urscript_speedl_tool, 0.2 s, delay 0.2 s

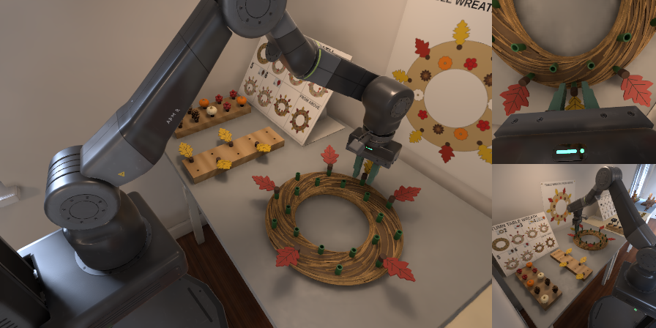R 288 554 549, 0 100 -1, -72 0 69, 28. Base. Camera 618, -2 67 74, 100 3 0

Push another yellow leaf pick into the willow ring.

speedl(in_tool([0.018, 0.026, -0.094, -0.01, -0.01, -0.09]), a=5)
rq_move(190)
set_base([0.000, 0.000, 0.00])
